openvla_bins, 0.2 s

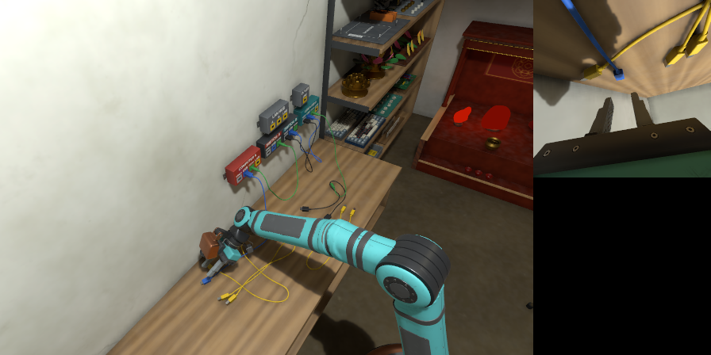R -202 316 1105, -64 76 12, 53 56 -64, 32. Camera 1037, -6 -73 -68

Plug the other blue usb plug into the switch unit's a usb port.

127 130 129 128 128 128 74
